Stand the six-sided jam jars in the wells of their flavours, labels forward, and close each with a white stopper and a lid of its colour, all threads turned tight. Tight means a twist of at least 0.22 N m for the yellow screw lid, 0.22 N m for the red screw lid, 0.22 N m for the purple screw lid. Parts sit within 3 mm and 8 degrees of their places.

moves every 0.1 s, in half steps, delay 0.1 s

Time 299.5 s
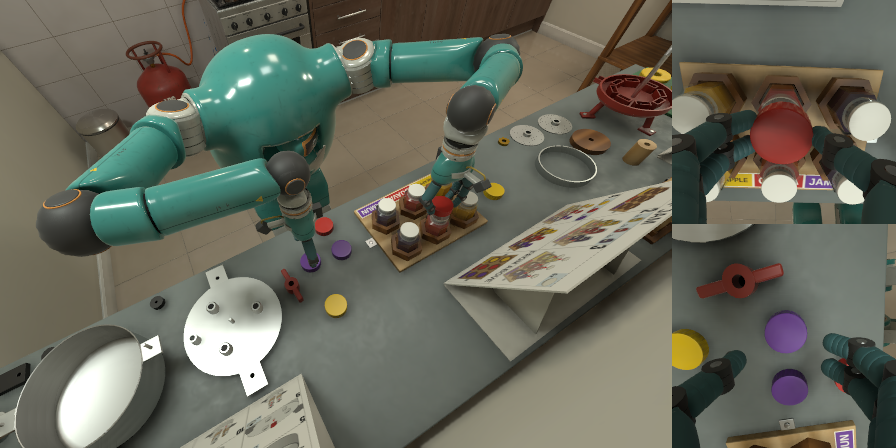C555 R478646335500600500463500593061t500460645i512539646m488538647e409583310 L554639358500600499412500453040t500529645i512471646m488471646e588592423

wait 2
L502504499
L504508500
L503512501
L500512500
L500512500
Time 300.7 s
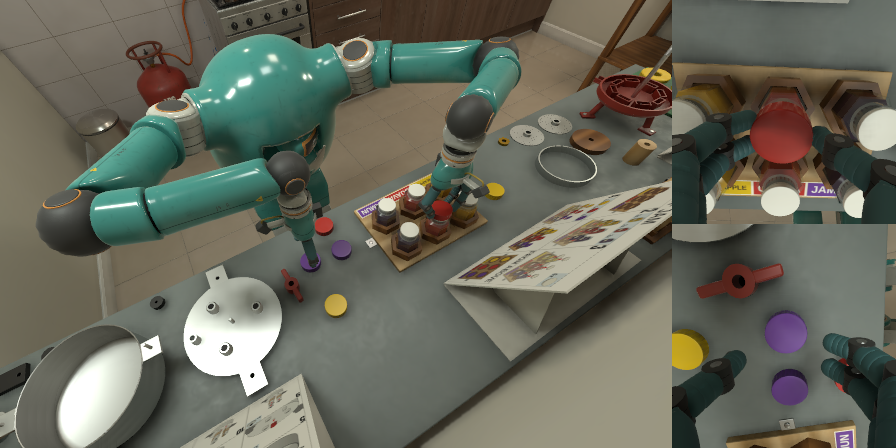C555 R478646335500600500463500593061t500460645i512539646m488538647e409583310 L554643358501600499412500453040t500528645i512471646m488471646e588594424

L500516500
L500498500
hold
hold
hold
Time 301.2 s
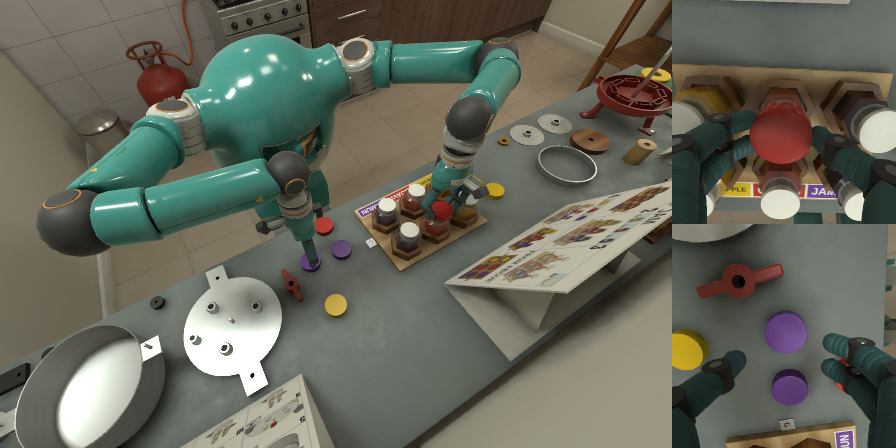C555 R478646335500600500463500593061t500460645i512539646m488538647e409583310 L554643358500600499412500453040t500528645i512471646m488471647e588594423

hold
L500500500
hold
L500504500
L500506500
L500506500
L500506500
hold
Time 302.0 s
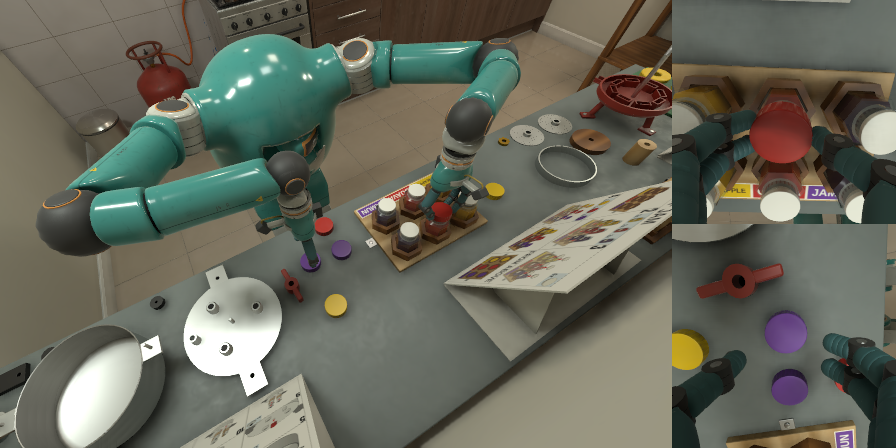C555 R478646335500600500463500593061t500460645i512539646m488538647e409583310 L554644358500600499412500453040t500528645i512471646m488470647e588594423

hold
hold
L500506500
hold
Lt500477492m500521494
hold
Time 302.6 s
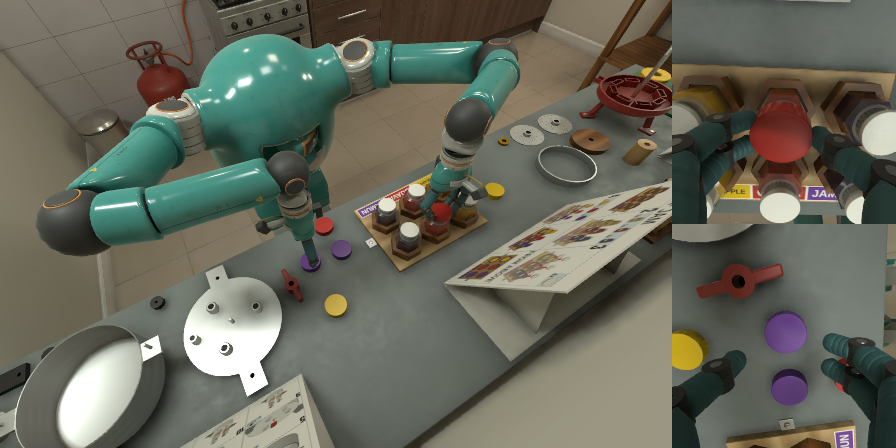C555 R478646335500600500463500593061t500460645i512539646m488538647e409583310 L554644358501600499412500453040t500528644i512471646m488471647e588594424

hold
L500504500501508502500
L502504499502542499500
L502504499502574496500
L500502500502588496500
L501502502501588497500
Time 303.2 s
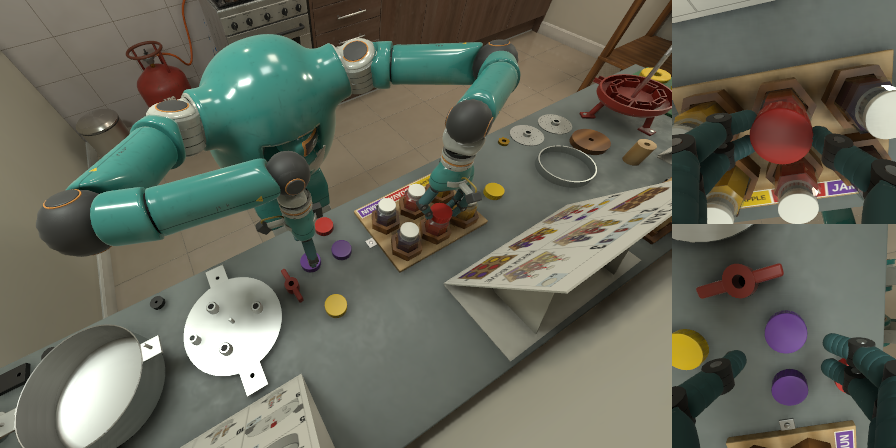C555 R478646335500600500463500593061t500460645i512539646m488538647e409583310 L555645358500600499401500489040t500528645i512471646m488471646e588596423

L500502500501588497500
L500502500502590496500
L502502499502590496500
L502502499501590497500
L500502500501590497500
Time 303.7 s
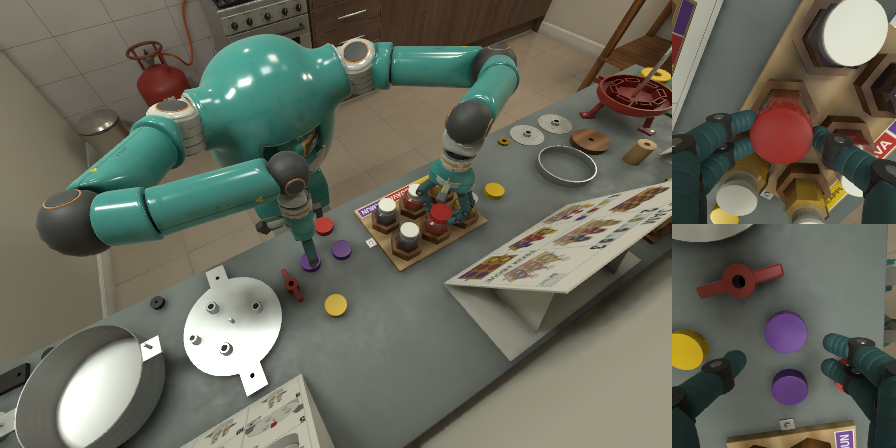C555 R478646335500600500463500593061t500460645i512539646m488538647e409583310 L555645358500600500426500567040t500528645i512471646m488471646e588598423

L500502500501588497500
L501502497501588497500
L501502497501590497500
L501504497500590496500
L499504498500590496500
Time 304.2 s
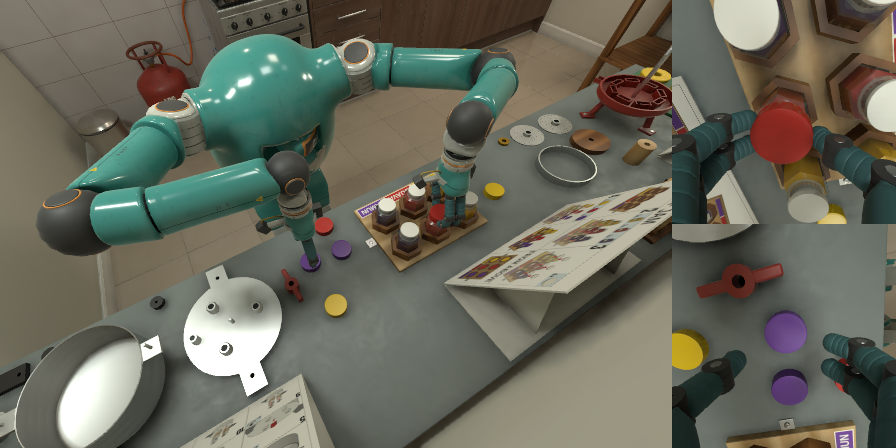C555 R478646335500600500463500593061t500460645i512539646m488538647e409583310 L555645358500600499500501600040t500529645i512471646m488471646e588600423

L498502497502590496500
L498502497502590496500
L498502497501590497500
L499504498501590497500
L497504499500590496500
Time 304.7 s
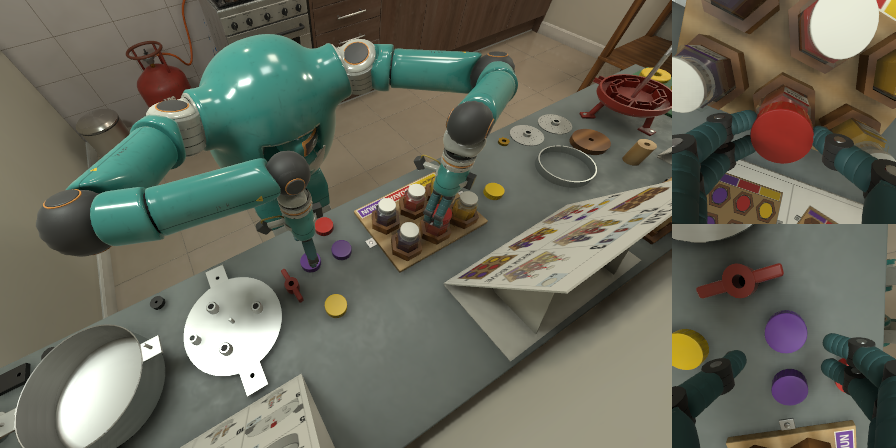C555 R478646335500600500463500593061t500460645i512539646m488538647e409583310 L555645357500600500580500560040t500529645i512471646m488471646e588601422

L496502498500590496500
L496502498502590496500
L497504499502588496500
L497504499501588497500
L497502499500590496500
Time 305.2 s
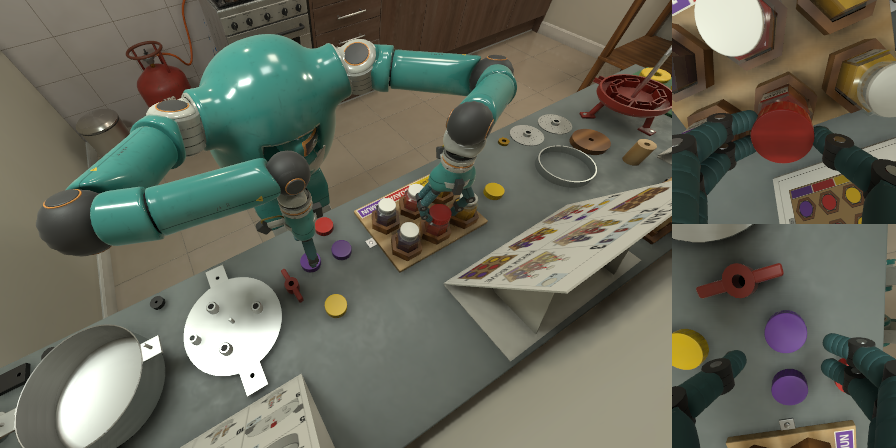C555 R478646335500600500463500593061t500460645i512539646m488538647e409583310 L555645357500600500599500489040t500529645i512472646m488472646e588603422

L497502499500590496500
L497504499501590495500
L497504499501590495500
L498504501500590496500
L498502501501590497500
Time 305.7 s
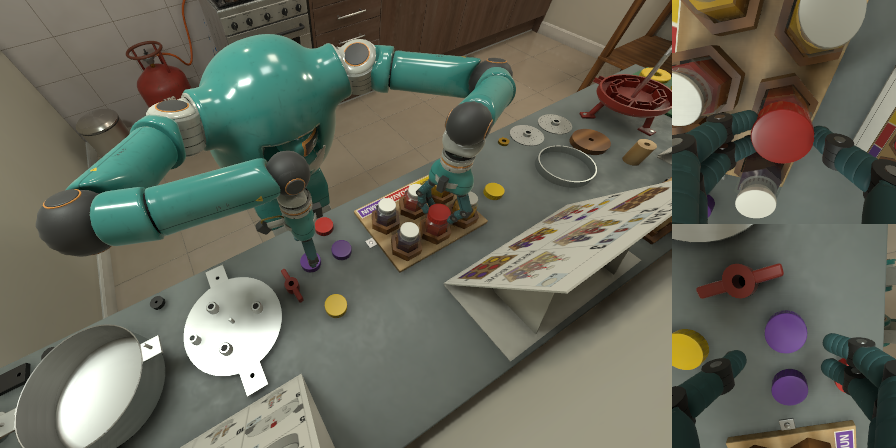C555 R478646335500600500463500593061t500460645i512539646m488538647e409583310 L554645357500600500558500418040t500529645i512472646m488472646e588604421

L500502500500590496500t500475492i500518495m500518495
L500504500500590496500
L500504500500586496500t500480494i500515496m500515496
L499502498499558498500t500492498i500506499m500506499
L499502498497526499500t500501500i500499500m500499500
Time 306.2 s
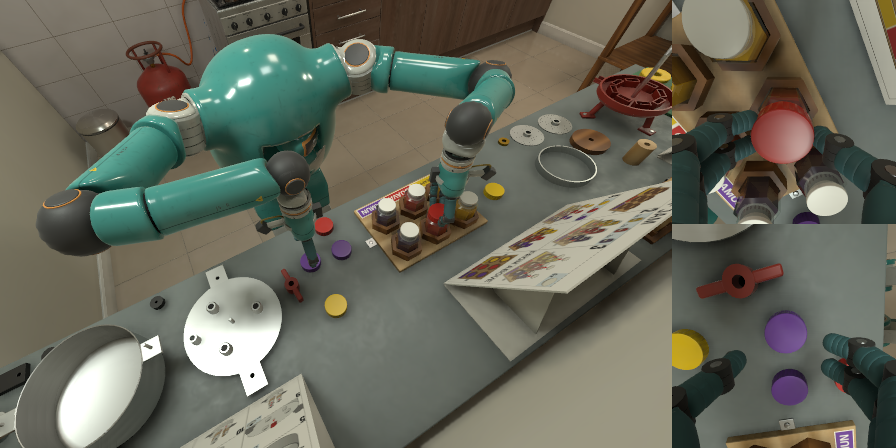C555 R478646335500600500463500593061t500460645i512539646m488538647e409583310 L554645358500600500481500402040t500529645i512472646m488472646e588605421

L497502499498510501500t500502500i500498500m500498500
L498502501500502500500t500503500i500497500m500497500
L500502500498470501500t500504500i500497500m500496500
L499500498498434501500t500506500i500495500m500494500
L500498500499416503500t500505500
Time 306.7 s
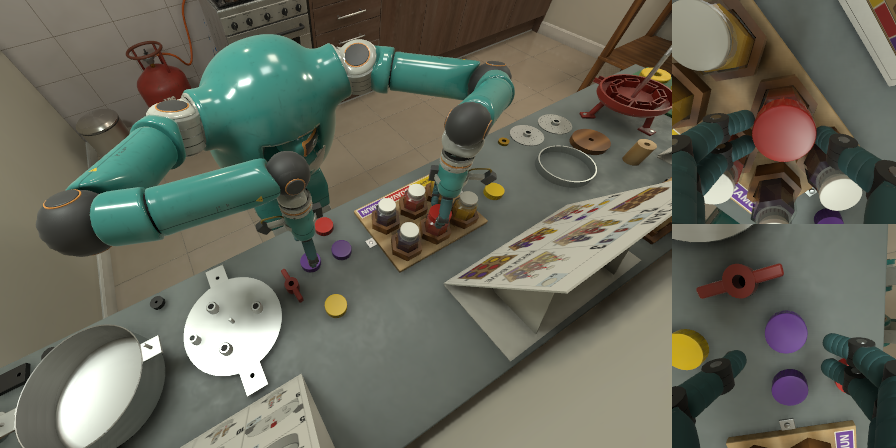C555 R478646335500600500463500593061t500460645i512539646m488538647e408583310 L554646357500600499489499401049t500534645i512468646m488468646e588605421

L500498500500412504500i500497501
L502498499498412504500t500501500
L499496498498412504500
L500496500499412503500
L500498500500412504500
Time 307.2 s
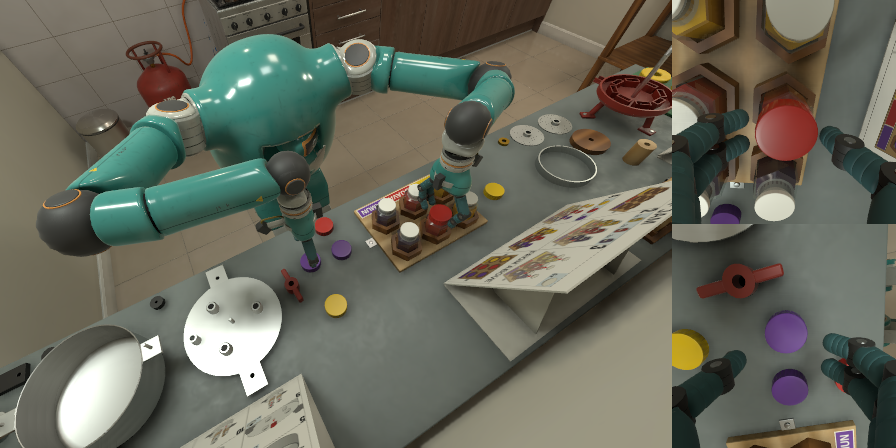C555 R478646335500600500463500593061t500460645i512539646m488538647e409583310 L554645357500600499572499431057t500538645i512464647m488464646e588605421

L502500499500412504500
L502500499499412503500t500497500i500504500m500503500
L500500500499412503500t500495500i500505500m500505500
L500500500498412504500i500505500
L500502500499430503500t500495500i500505500m500505500
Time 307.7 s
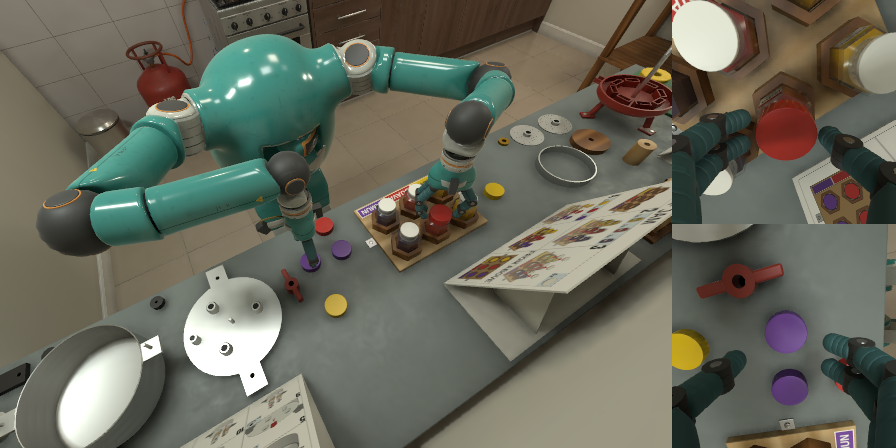C555 R478646335500600500463500593061t500460645i512539646m488538647e409583310 L554645357500600499600500506050t500535645i512468647m488467646e588606421

L500504500t500501500i500505500m500505500
L499504498500496500500t500501500i500505500m500505500
L499502498500506500500i500506500m500505500
L500502500500522500500i500506500m500505500
L500502500501548497500i500500499m500501500
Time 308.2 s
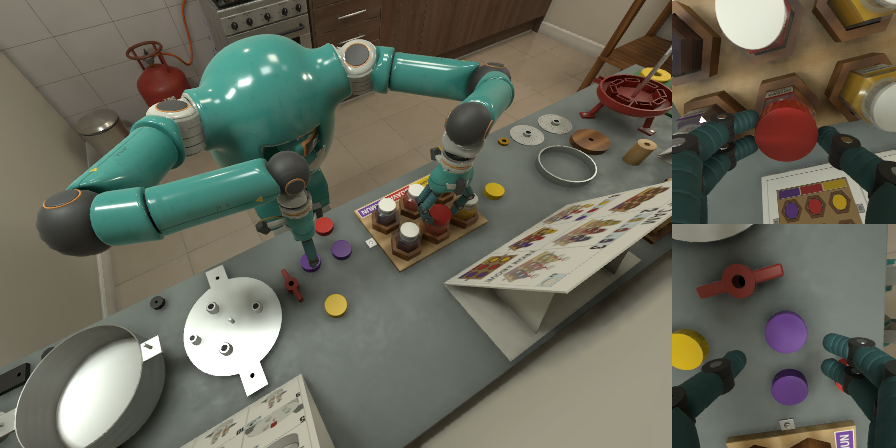C555 R478646335500600500463500593061t500460645i512539646m488538647e409583310 L554645357500600500599500517045t500535645i512473647m488473646e588606420

L500502500501568497500t500490498i500506498m500505499
L501502502501574497500t500481496i500513496m500511497
L501502502501574497500t500473492i500520494m500518495
L500504500501576497500t500476493i500521494
L500504500501568497500t500475492i500523493m500519494
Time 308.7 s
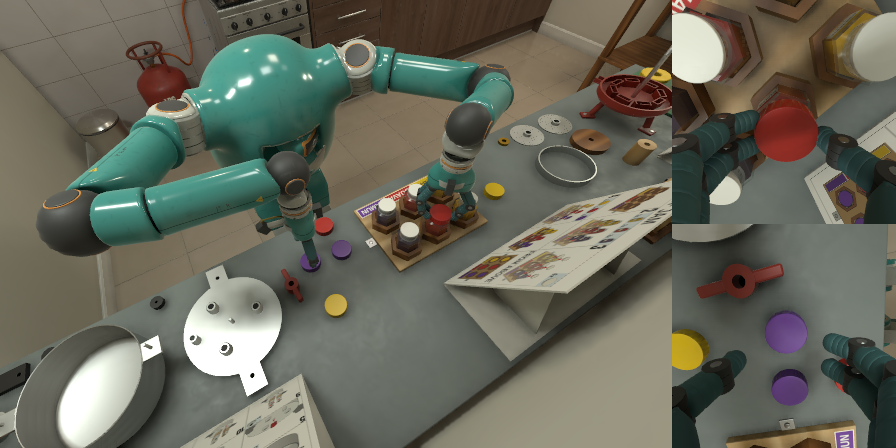C555 R478646335500600500463500593061t500460645i512539646m488538647e409583310 L554646357500600499589500455041t500532645i512473646m488475646e588607420

L500504500501550497500
L500504500501536497500i500522493
L500504500501532497500
L500504500499532498500
L500504500499530498500
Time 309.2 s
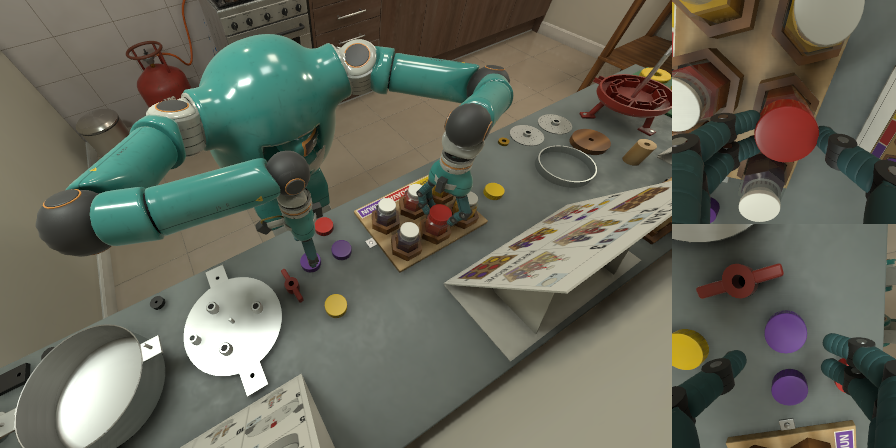C555 R478646335500600500463500593061t500460645i512539646m488538647e409583310 L554646357500600500562500422040t500532645i512474646m488475646e588607420

L500504500499530498500
L500502500499532498500
L500502500499532498500
L500504500501530497500
L500504500499530498500
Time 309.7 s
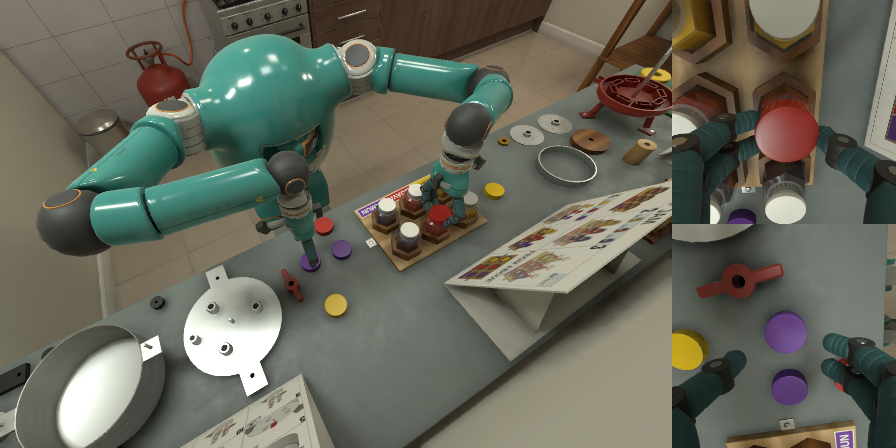C555 R478646335500600500463500593061t500460645i512539646m488538647e409583310 L554646358500600500537500407040t500532645i512474646m488475646e588608420

L500502500499530498500
L500502500499532498500
L501502497499532498500
L499502498499530498500
L500504500499530498500
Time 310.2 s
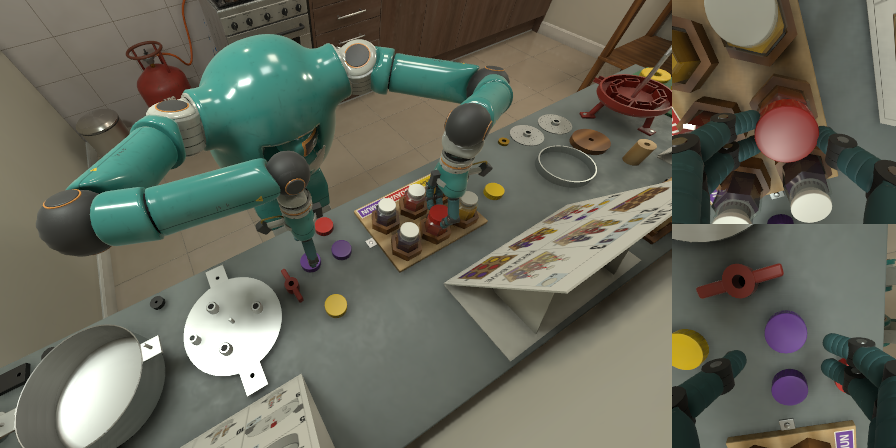C555 R478646335500600500463500593061t500460645i512539646m488538647e409583310 L554646358500600500508500400040t500532645i512474646m488475646e588608420

L499502498499532498500
L499502498499532498500
L499502498499532498500
L499502498499532498500
L500500500500500500500
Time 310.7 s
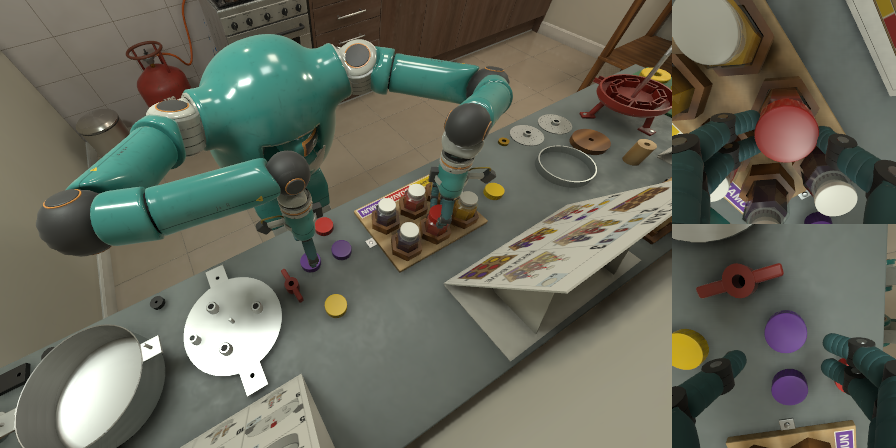C555 R478646335500600500463500593061t500460645i512539646m488538647e409583310 L554646358500600500479500402040t500532645i512474646m488476646e588608420

hold
hold
hold
hold
R500504500t500501500i500499500m500499499
R500518500t500502500i500498500m500498500
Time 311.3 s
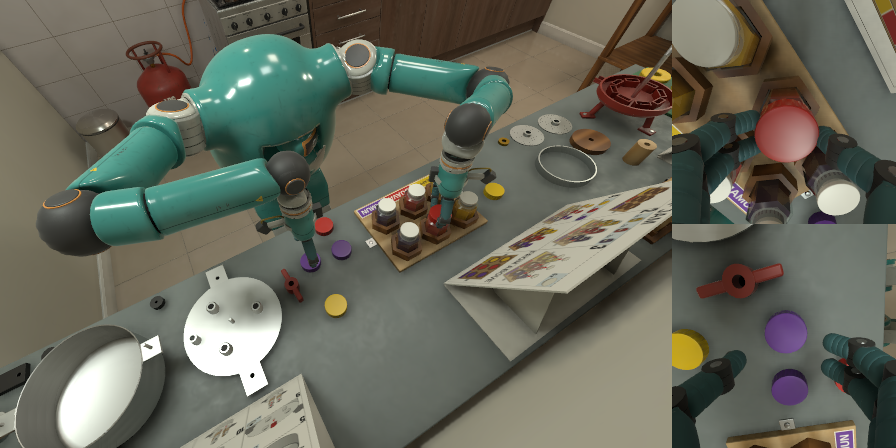C555 R478646335500600500463500593061t500460645i512539646m488538647e409583310 L554646358500600500482500402040t500532645i512474646m488476646e588608420

R498536501t500508499i500494500m500494499
R498556501t500503500i500498500m500498500
R498568501t500508499i500494499m500493499 Lt500481495i500517496m500513497
R498554501t500504500i500495500m500496500 Lt500493499i500506499m500504499
R498532501t500504501m500496501 L499498498t500501500i500499500m500499500e502486503
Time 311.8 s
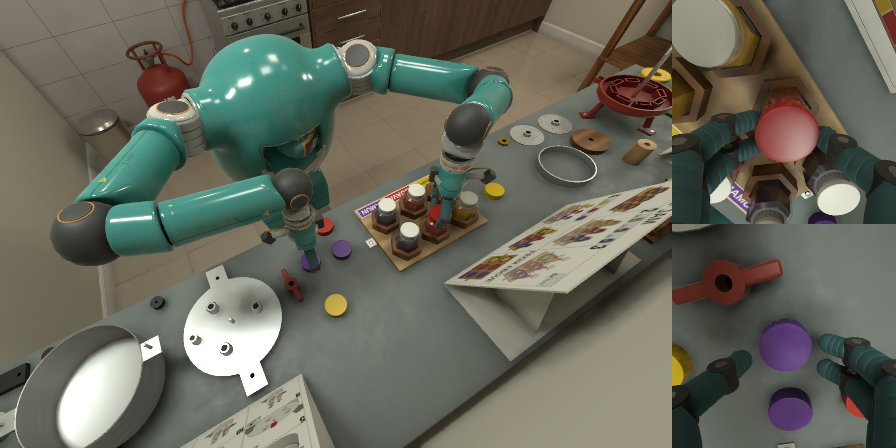C555 R478660335499600500463500593047t500468645i512533646m488532646e410590308 L554646358500600500482500402041t500532645i512473647m488475646e588608420

R500514500t500504501i500496501m500496501 Lt500502500i500498500m500498500e502482503
Rt500499501i500496501m500496501 L500498500t500503500i500497500m500497500
Rt500498500i500496500m500499500 L500498500t500504500i500497500m500497500e502484508
Rt500506499m500495499 L500498500t500509500i500489500m500488500e502478508
Rt500518495i500491497m500489497 L499488498500498500500t500506500i500491500m500489500e500480500
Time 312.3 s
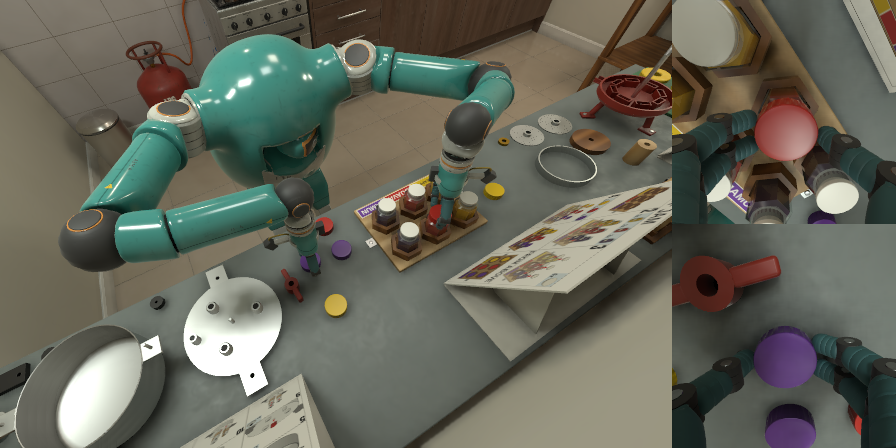C555 R478661335500600500463500593044t500468646i512529647m488530647e410591308 L554645358500600500482500402051t500538645i512468647m488470646e588603421

R500498500t500527491i500485496m500482495 L494476497498494501500t500502500e498480497
R499488498t500526490i500483495m500481494 L480462486498480501500
R497476495t500526491i500481495m500479494 L464456475499464503500t500499500e484468461
R488456484502498499500t500525491 L443466459499444503500e473466439
R480438470e463464508 L427474448499426503500e464462428
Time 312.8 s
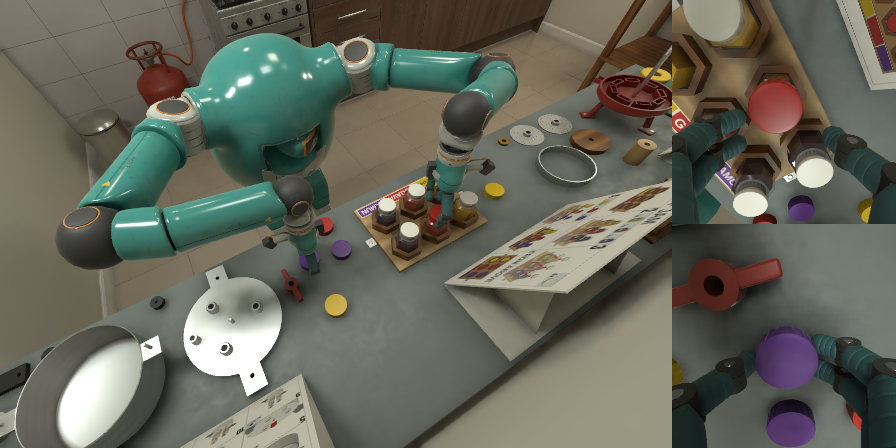C555 R477658335500600500463500593040t500472645i512529646m488529647e407589308 L549637354500600500503500400062t500540645i512462647m488461646e585596413

R468434449500496500500 L416488440500416504500e454464423
R458440432498494501500 L413500435499410503500e445472419
R444456417501494502500 L413516435499408503500e443496420
R439462408500492500500 L412518434498408504500e439502424
R435468406500492500500 L411526436499408505500e435506429
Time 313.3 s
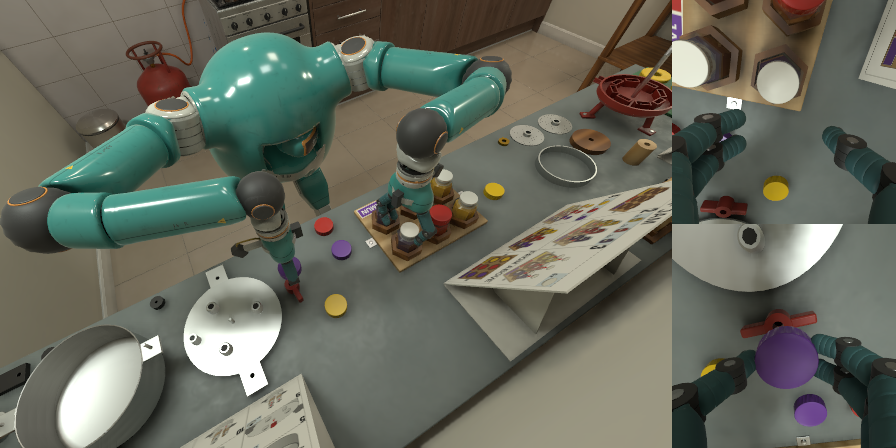C555 R466643317500600501459499591040t500472645i512529646m488529647e390583312 L526638337500600500575500434062t500540645i512461647m488461646e570592391

R439462404498492501500 L412522434498408504500e428502433
R437470405499492503500 L414534437499408503500e419508434
R437470405500492500500 L414534437499408503500e416512440
R441470412500492500500 L420526440498414504500e420510452
R446480425499494503500 L431528450499426503500e425514460
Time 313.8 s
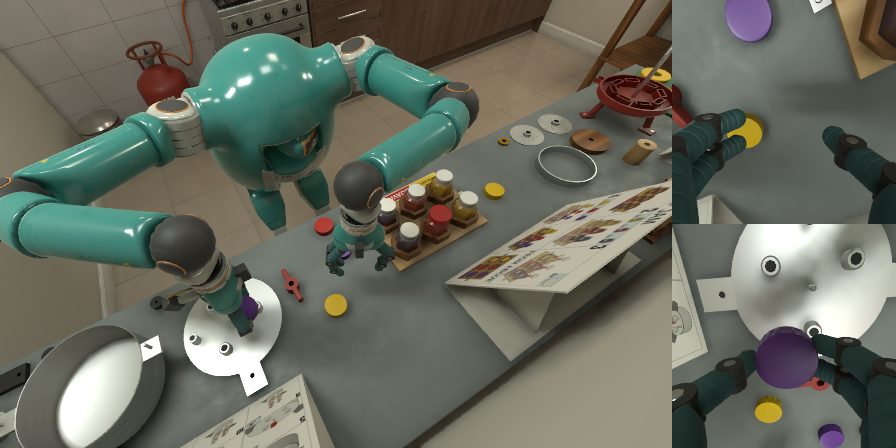C555 R449633291501600501452500588040t500472645i512529646m488529647e378582316 L503645319500600501599500514062t500540645i512461647m488461646e547594374

R465480444498496501500 L449516461497446502500e444502475
R477488465498496501500 L467512475498464501500
R490494483 L485506490498482501500
R497498495 L496502498
L502500499
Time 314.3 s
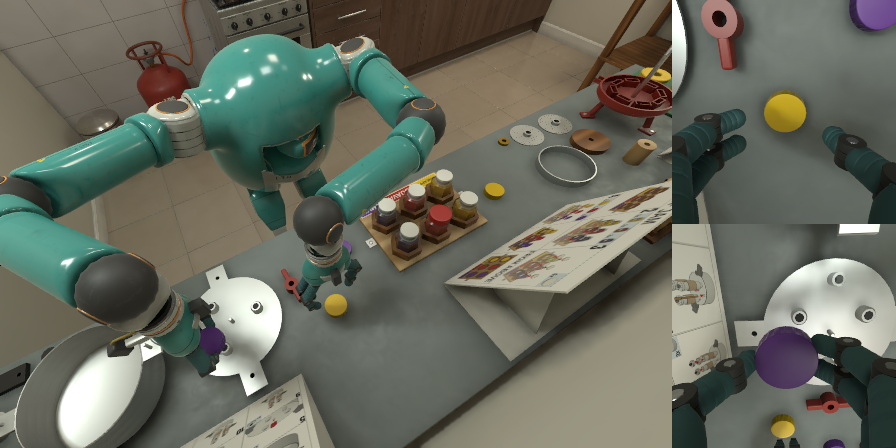C555 R441630280500600500449500586040t500472645i512529646m488529647e377582317 L492649311500600500587500549062t500540645i512461647m488461646e538594370

R500500500 L500500500500500500500
hold
L500502500t500497500i500502500m500503501
L504518500t500495499i500504499m500504500
L508536498501500502500t500497500i500502500m500502500
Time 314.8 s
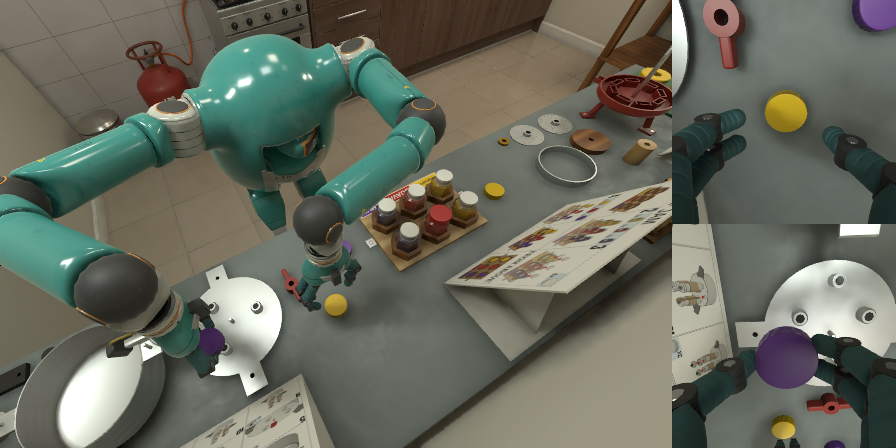C555 R441630280500600500449500586040t500472645i512529646m488529647e377582317 L493649311500600500587500549060t500539645i512462647m488462646e538595370

L508556498t500494499i500505499m500504499
L506566499t500497500i500504500m500504500
L504556500t500496500i500505500m500505500
L502532499t500496501i500504501m500504501
L500514500t500496501i500504501m500504501
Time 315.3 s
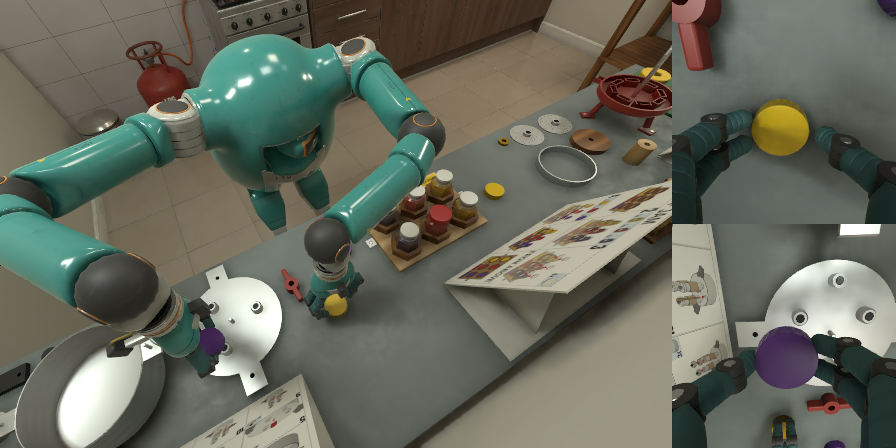C555 R441630280500600500449500586040t500472645i512529646m488529647e377582317 L494663311499600500587500549048t500533645i512468646m488468646e539603370

Lt500496500i500505500m500505500
Lt500501500i500506500m500501500
Lt500498499i500501499m500501499
Lt500489497i500507498m500508498
L500498500t500478493i500513496m500515496
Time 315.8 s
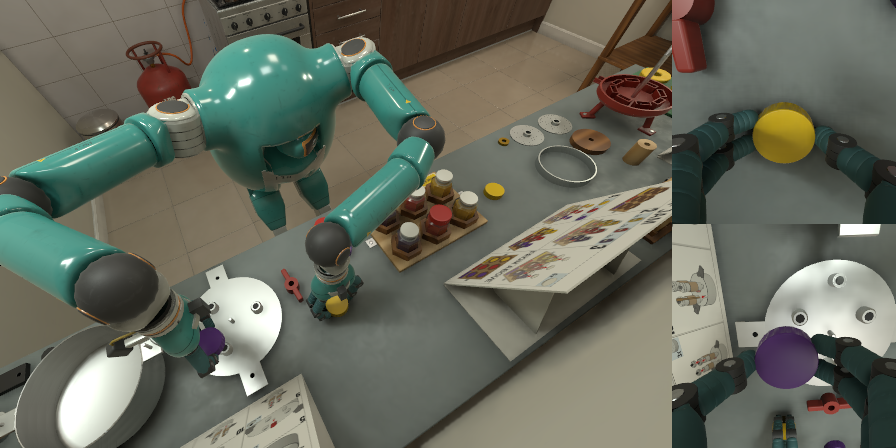C555 R441630280500600500449500586040t500472645i512529646m488529647e377582317 L494664311499600500587500549042t500530645i512472646m488470646e539603370

L502490503500496500500t500473491i500519495m500520495
L508478509500490500500
L520464523500474500500t500476492i500520495
L533454536500454500500i500520494e549470524
L547446551499436503500e564460534
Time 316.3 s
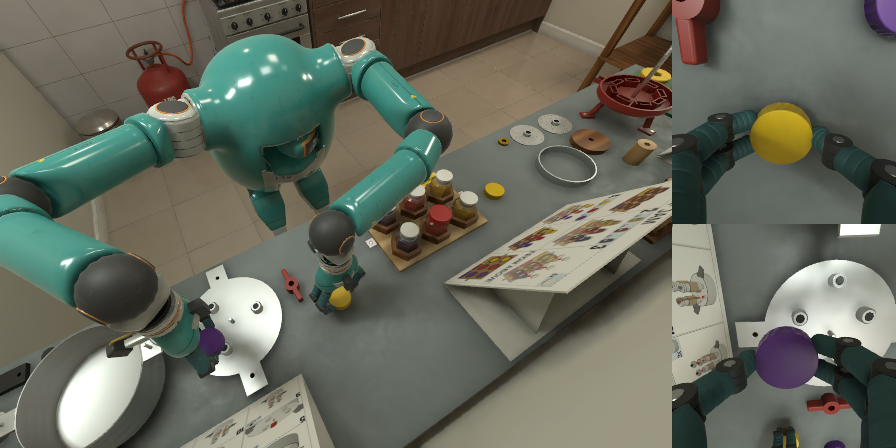C555 R441630280500600500449500586040t500472645i512529646m488529647e377582317 L498657316500600500575500566040t500528645i512472646m488471646e546599373

L557444564500422504500
L562444570502414503500
L564446573502412503500
L564448573501410502500e568466564
L564452573501410502500e564466569
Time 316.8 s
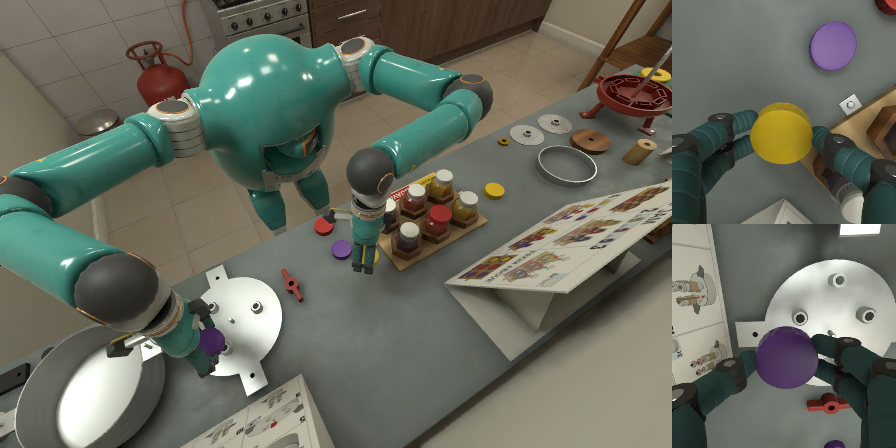C555 R441630280500600500449500586040t500472645i512529646m488529647e377582317 L515642335500600500506500600040t500528645i512472646m488471646e566590388

L564460573502412503500e557468573
L563470572500412504500
L565484571500410504500
L568494571502410503500
L568500571502412503500
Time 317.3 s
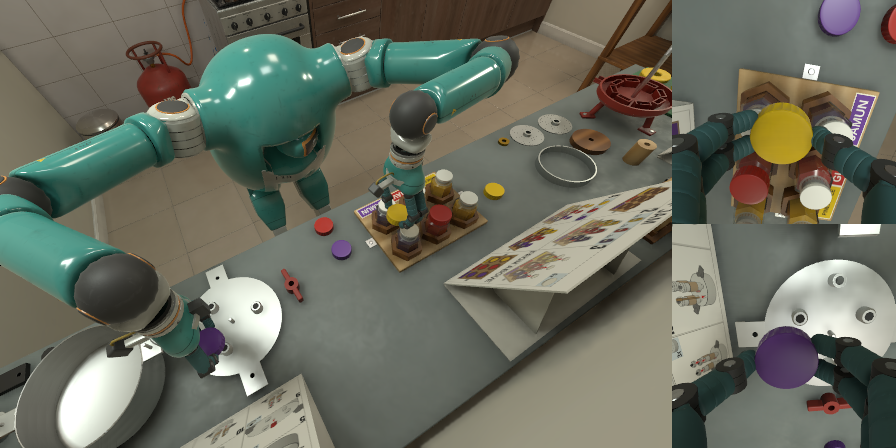C555 R441630280500600500449500586040t500472645i512529646m488529647e377582317 L533635355499600500430500571040t500528645i512472646m488471646e581585411

Rt500524492i500480494 L568500571501412502500e535488595
L568500571501412502500e527486598
L568500571501412502500e521486602
L566502572499412503500
L565504571499412503500
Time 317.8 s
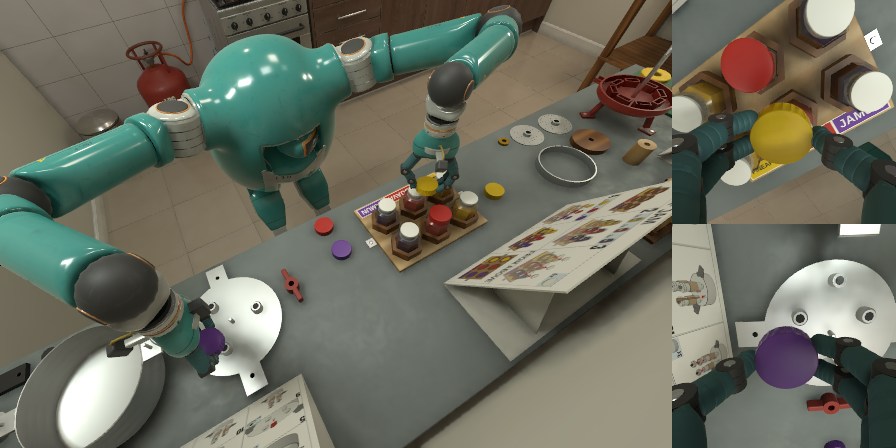C555 R441630280500600500449500586040t500472645i512529646m488529647e377582317 L552635376500600499401500487040t500528645i512472646m488471646e588582439

L560508562501420502500
L552514553501434502500
L537516539500454500500
L521514524502472499500
L510508508502488499500
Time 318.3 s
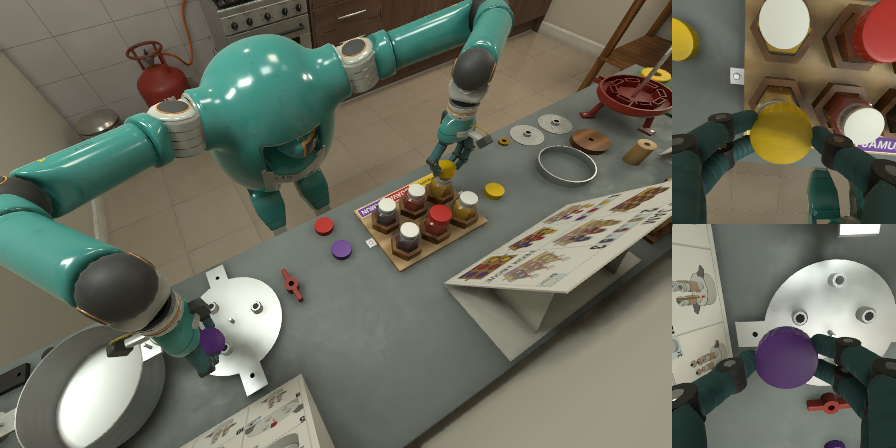C555 R441630281500600500449500586040t500472645i512529646m488529647e377582317 L562638387500600500417500445040t500528645i512472646m488471646e588582457

L503504501500496500500
hold
hold
hold
L500504500
L500508500
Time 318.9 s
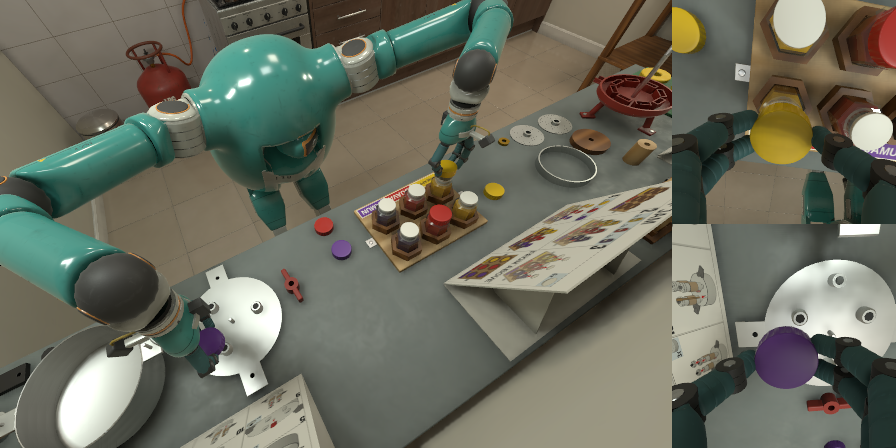C555 R441630280500600500449500586040t500472645i512529646m488529647e377582317 L562639387500600500418500443040t500528645i512472646m488471646e588582457

L501510502
L500510500
L500510500
L500510500
L500510500
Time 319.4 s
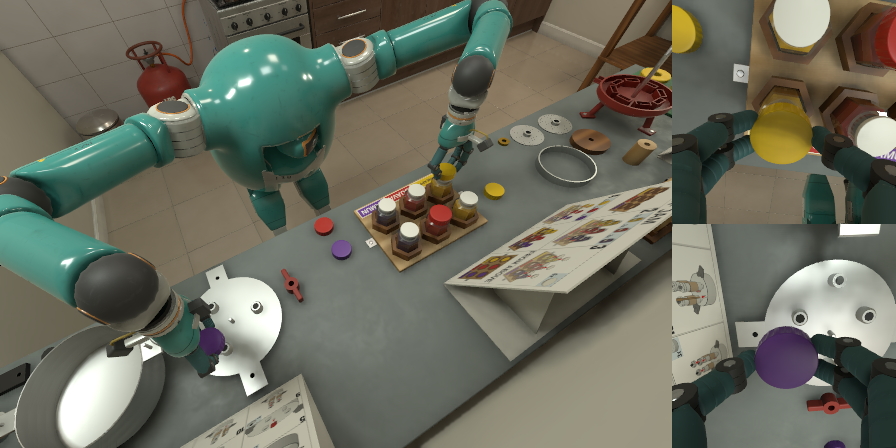C555 R441630280500600500449500586040t500472645i512529646m488529647e377582317 L562642388500600500418500443040t500528645i512472646m488471646e588583457

L500510500
L500510500
L500510500
L500510500
L500510500
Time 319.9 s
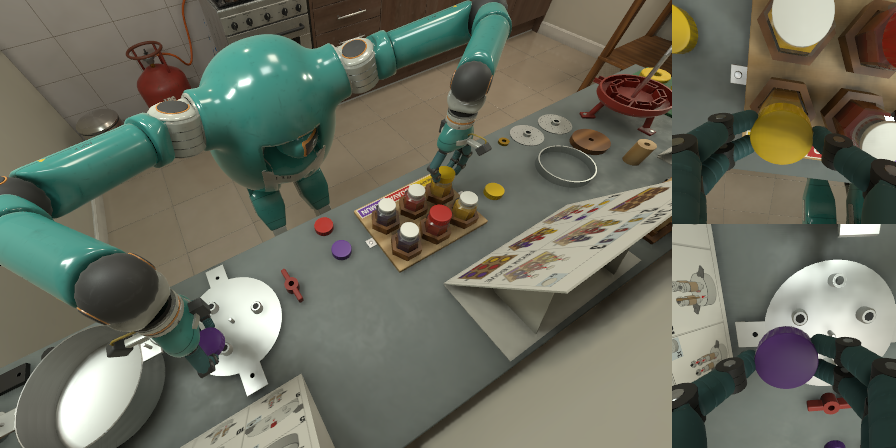C555 R441630280500600500449500586040t500472645i512529646m488529647e377582317 L563644388500600500418500443040t500528645i512472646m488471646e588583457

L500508500
L500500500
hold
hold
hold
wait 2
